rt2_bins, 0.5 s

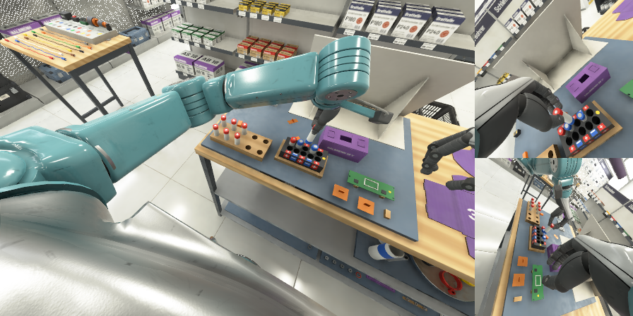R 444 -227 210, 0 0 -100, 57 82 0, 22, tips 15 28 124, 24 66 126, 7 65 125. L 529 -2 153, 0 0 -100, -100 0 0, 10, tips 14 -34 124, 25 -58 125, 6 -59 125. Base. Camera 137 34 477, 50 27 -82, 47 -88 0

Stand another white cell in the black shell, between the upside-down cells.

0 128 128 128 128 128 128 196 128 128 128 128 128 128 128 128 128 129 126 111 128 128 128 255 128 128 128 128 128 128 128 128 128 128 128 128
